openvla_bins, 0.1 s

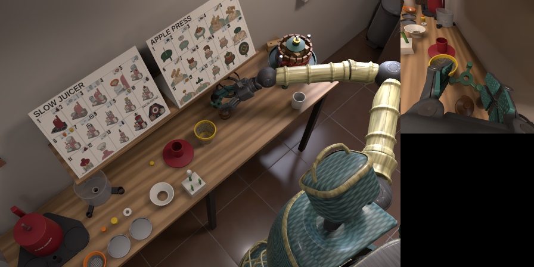R 101 -148 1682, -80 39 46, -13 -86 50, 70. Base. Camera 2323, -5 -50 -87

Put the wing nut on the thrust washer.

144 118 128 129 132 131 125 128 128 128
